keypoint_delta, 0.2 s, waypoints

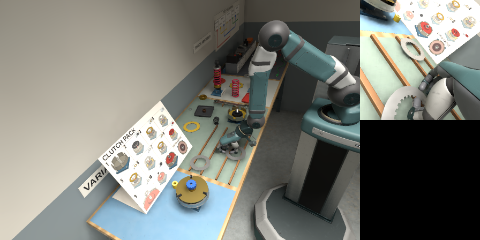R 131 804 783, -4 100 2, -97 -5 22, 10, tips 17 27 107, 18 61 108, 6 43 74. Base. Camera 809, -8 59 81, 99 13 0

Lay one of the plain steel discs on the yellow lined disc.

R500500500496500501505500499t500499500i500492500m500500499 B500500500
